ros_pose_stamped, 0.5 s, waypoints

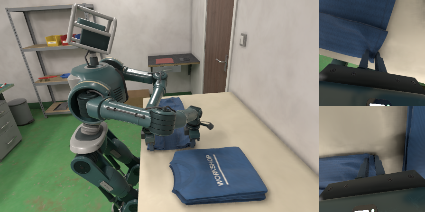R 487 -105 815, 0 16 -99, -1 -99 -16, 18. L 270 -109 815, 2 17 -99, -2 -99 -17, 18. Base. Camera 307 -945 1467, 2 90 -44, 100 -5 -6
right_pose: {position: {x: 0.4865, y: -0.1045, z: 0.8150}, orientation: {x: -0.997, y: 0.004, z: 0.000, w: 0.080}}
right_gripper: {position: 0.0180}
left_pose: {position: {x: 0.2702, y: -0.1085, z: 0.8152}, orientation: {x: -0.996, y: 0.010, z: -0.007, w: 0.083}}
left_gripper: {position: 0.0179}
base: {forward: 0.0000, left: 0.0000, turn_left: 0.000}

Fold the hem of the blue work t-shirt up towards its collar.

right_pose: {position: {x: 0.4862, y: -0.0978, z: 0.8131}, orientation: {x: -0.995, y: 0.003, z: -0.002, w: 0.103}}
right_gripper: {position: 0.0065}
left_pose: {position: {x: 0.2706, y: -0.1008, z: 0.8135}, orientation: {x: -0.994, y: 0.009, z: -0.008, w: 0.109}}
left_gripper: {position: 0.0063}
base: {forward: -0.0001, left: 0.0000, turn_left: 0.000}
